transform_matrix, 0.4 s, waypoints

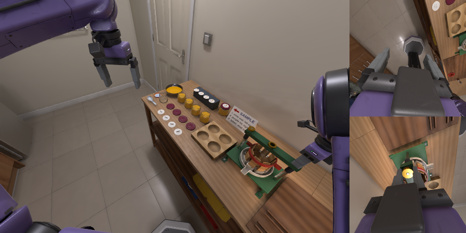R 404 -456 231, -1 -1 -100, -51 86 0, 28. L 494 228 482, 0 0 -100, 0 -100 0, 94. Base. Camera 131 9 708, 70 8 -71, 11 -99 0
right matrix: -0.862 -0.507 -0.008 0.404 -0.507 0.862 -0.007 -0.456 0.010 -0.002 -1.000 0.231; gripper: 0.028
left matrix: 1.000 0.001 0.000 0.494 0.001 -1.000 0.000 0.228 0.000 0.000 -1.000 0.482; gripper: 0.094
base: 0.000 0.000 0.000

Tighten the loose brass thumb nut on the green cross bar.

right matrix: -0.914 -0.406 0.000 0.404 -0.406 0.914 -0.006 -0.455 0.002 -0.005 -1.000 0.232; gripper: 0.019
